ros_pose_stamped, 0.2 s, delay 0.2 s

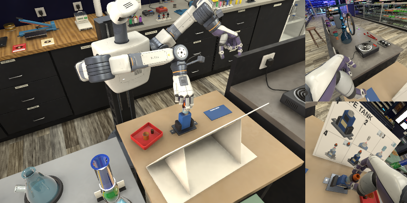R 531 50 144, 0 0 -100, 93 -37 0, 22, tips 14 28 124, 23 65 125, 6 65 125, -10 41 57, -22 41 52. L 504 329 289, 48 -15 -87, -31 -95 0, 48, tips 16 -4 124, 15 -89 125, 6 -43 74, -10 -40 66, -21 -39 60. Base. Camera 1040 -427 743, -66 40 -64, 55 84 -4
right_pose: {position: {x: 0.5311, y: 0.0502, z: 0.1440}, orientation: {x: 0.828, y: 0.560, z: 0.000, w: 0.000}}
right_gripper: {position: 0.0220}
right_thumb: {thumb_x: 0.0145, thumb_y: 0.0280, thumb_z: 0.1238}
right_index: {index_x: 0.0233, index_y: 0.0654, index_z: 0.1253}
right_middle: {middle_x: 0.0056, middle_y: 0.0647, middle_z: 0.1249}
right_ring: {ring_x: -0.0103, ring_y: 0.0413, ring_z: 0.0569}
right_little: {little_x: -0.0217, little_y: 0.0412, little_z: 0.0516}
left_pose: {position: {x: 0.5040, y: 0.3294, z: 0.2893}, orientation: {x: 0.954, y: -0.153, z: 0.256, w: 0.040}}
left_gripper: {position: 0.0478}
left_thumb: {thumb_x: 0.0156, thumb_y: -0.0036, thumb_z: 0.1243}
left_index: {index_x: 0.0152, index_y: -0.0893, index_z: 0.1254}
left_middle: {middle_x: 0.0063, middle_y: -0.0435, middle_z: 0.0739}
left_ring: {ring_x: -0.0098, ring_y: -0.0402, ring_z: 0.0659}
left_little: {little_x: -0.0211, little_y: -0.0393, little_z: 0.0598}
base: {forward: 0.0000, left: 0.0000, turn_left: 0.000}

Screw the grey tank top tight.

right_pose: {position: {x: 0.5314, y: 0.0503, z: 0.1449}, orientation: {x: 0.974, y: 0.228, z: -0.001, w: 0.008}}
right_gripper: {position: 0.0068}
right_thumb: {thumb_x: 0.0176, thumb_y: 0.0499, thumb_z: 0.1165}
right_index: {index_x: 0.0222, index_y: 0.0552, index_z: 0.1222}
right_middle: {middle_x: 0.0061, middle_y: 0.0547, middle_z: 0.1207}
right_ring: {ring_x: -0.0102, ring_y: 0.0422, ring_z: 0.0560}
right_little: {little_x: -0.0214, little_y: 0.0416, little_z: 0.0511}
left_pose: {position: {x: 0.5042, y: 0.3294, z: 0.2894}, orientation: {x: 0.954, y: -0.153, z: 0.256, w: 0.040}}
left_gripper: {position: 0.0479}
left_thumb: {thumb_x: 0.0155, thumb_y: -0.0037, thumb_z: 0.1243}
left_index: {index_x: 0.0152, index_y: -0.0894, index_z: 0.1254}
left_middle: {middle_x: 0.0063, middle_y: -0.0435, middle_z: 0.0737}
left_ring: {ring_x: -0.0098, ring_y: -0.0404, ring_z: 0.0654}
left_little: {little_x: -0.0216, little_y: -0.0393, little_z: 0.0591}
base: {forward: 0.0000, left: -0.0001, turn_left: 0.000}
